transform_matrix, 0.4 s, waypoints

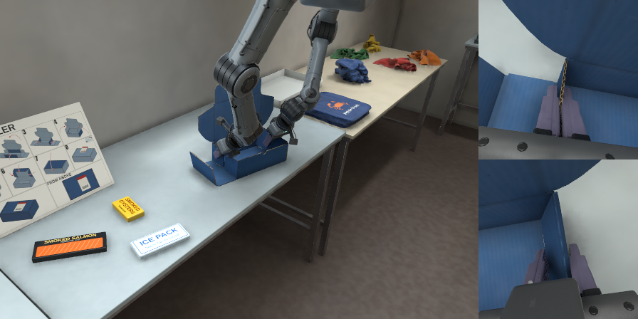R 217 -155 48, 44 -24 -86, -46 -89 1, 31. L 354 39 50, 61 -31 -73, -45 -89 0, 6. Base. Camera -240 1241 818, 34 -79 -51, -91 -42 5
right matrix: 0.772 -0.455 0.444 0.217 -0.390 -0.890 -0.235 -0.155 0.502 0.008 -0.865 0.048; gripper: 0.031
left matrix: 0.651 -0.451 0.611 0.354 -0.329 -0.892 -0.309 0.039 0.685 0.001 -0.729 0.050; gripper: 0.006
base: 0.000 0.000 0.000

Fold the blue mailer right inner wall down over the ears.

right matrix: 0.773 -0.454 0.443 0.212 -0.391 -0.891 -0.230 -0.163 0.499 0.004 -0.866 0.025; gripper: 0.024
left matrix: 0.632 -0.451 0.631 0.353 -0.319 -0.893 -0.319 0.039 0.707 0.001 -0.708 0.047; gripper: 0.000
